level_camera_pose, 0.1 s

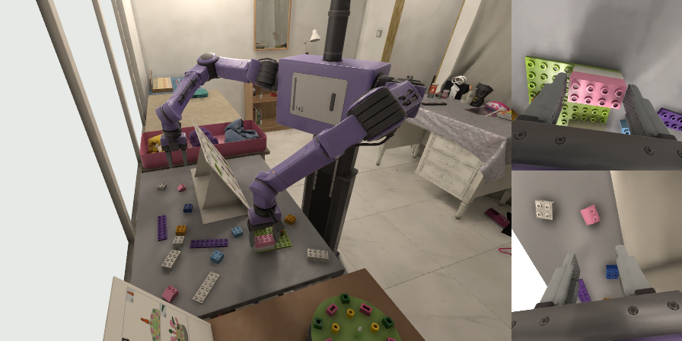R -317 514 887, 0 100 0, 97 0 24, 47. L 27 624 579, 0 100 -1, -97 -1 -23, 72. Base. Camera 667, 0 53 85, 100 0 0
R421628472500600500597500524047 L507656395500600499403499477072 B500500500

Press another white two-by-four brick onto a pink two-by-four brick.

L507653395
